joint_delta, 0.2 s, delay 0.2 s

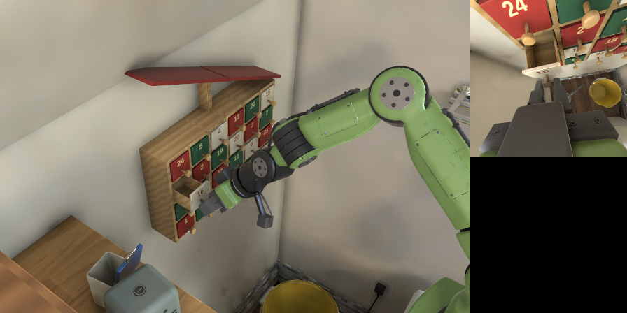R joints 29 55 48 99 25 -6 -14, 587 10 1080, 61 11 -78, 0 -99 -14, 22. Torso joints 377. Camera 101 579 1846, 45 -62 -64, -80 -59 0

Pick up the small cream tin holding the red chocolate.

R504490504512501501506508
